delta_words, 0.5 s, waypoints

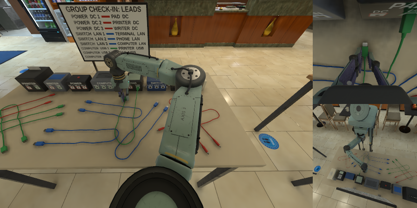R -194 475 513, 1 100 1, 100 -1 -2, 15. Base. Head 0 46. Camera 1294, 0 72 70, 100 0 0

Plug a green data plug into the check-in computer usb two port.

R left 28 up 49 near 3 tipaway 0 close 15 B499500500 E501500
